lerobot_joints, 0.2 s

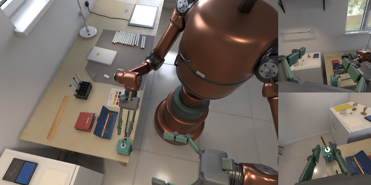R joints 25 5 -9 101 -147 69 157, 634 46 210, 59 59 -55, 71 -71 1, 36. L joints 25 61 3 102 -72 49 -55, 615 254 515, 64 -75 -18, -76 -57 -32, 138. Torso joints 442. Camera 708 289 1027, -28 -42 -87, -83 55 0
{"right_j1.pos": 25.1, "right_j2.pos": 4.9, "right_j3.pos": -9.1, "right_j4.pos": 101.1, "right_j5.pos": -147.2, "right_j6.pos": 69.0, "right_j7.pos": 156.7, "right_grip.pos": 26, "left_j1.pos": 25.0, "left_j2.pos": 60.5, "left_j3.pos": 2.7, "left_j4.pos": 102.4, "left_j5.pos": -71.5, "left_j6.pos": 49.3, "left_j7.pos": -55.1, "left_grip.pos": 100, "t1.pos": 441.9}

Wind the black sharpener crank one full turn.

{"right_j1.pos": 28.7, "right_j2.pos": 5.8, "right_j3.pos": -10.0, "right_j4.pos": 100.1, "right_j5.pos": -150.5, "right_j6.pos": 80.0, "right_j7.pos": 161.0, "right_grip.pos": 26, "left_j1.pos": 25.0, "left_j2.pos": 60.6, "left_j3.pos": 2.7, "left_j4.pos": 102.4, "left_j5.pos": -71.6, "left_j6.pos": 49.3, "left_j7.pos": -55.1, "left_grip.pos": 100, "t1.pos": 441.9}
